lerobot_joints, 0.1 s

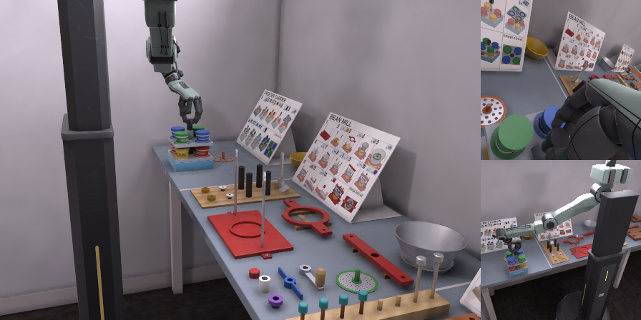R joints -81 55 30 -28 -109 128, 287 597 200, 0 0 -100, 62 -78 0, 29, tips 20 30 148, 31 77 150, 7 79 149, -13 52 67. Torso joints 786. Base. Camera -120 -1259 600, 31 91 -29, 95 -32 2
{"j1.pos": -80.5, "j2.pos": 54.9, "j3.pos": 29.9, "j4.pos": -28.5, "j5.pos": -109.1, "j6.pos": 128.5, "grip.pos": 25, "thumb_x.pos": 19.8, "thumb_y.pos": 30.3, "thumb_z.pos": 148.2, "index_x.pos": 31.0, "index_y.pos": 77.1, "index_z.pos": 150.0, "middle_x.pos": 7.4, "middle_y.pos": 78.8, "middle_z.pos": 149.5, "ring_x.pos": -13.3, "ring_y.pos": 51.9, "ring_z.pos": 67.5, "t1.pos": 785.7, "forward.pos": 0.0, "left.pos": 0.0, "turn_left.pos": 0.0}

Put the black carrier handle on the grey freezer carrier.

{"j1.pos": -80.6, "j2.pos": 54.4, "j3.pos": 30.9, "j4.pos": -28.6, "j5.pos": -109.3, "j6.pos": 127.7, "grip.pos": 12, "thumb_x.pos": 21.2, "thumb_y.pos": 41.1, "thumb_z.pos": 146.0, "index_x.pos": 29.8, "index_y.pos": 71.3, "index_z.pos": 148.5, "middle_x.pos": 7.4, "middle_y.pos": 73.0, "middle_z.pos": 147.7, "ring_x.pos": -13.3, "ring_y.pos": 52.0, "ring_z.pos": 67.5, "t1.pos": 785.7, "forward.pos": 0.0, "left.pos": 0.0, "turn_left.pos": 0.0}
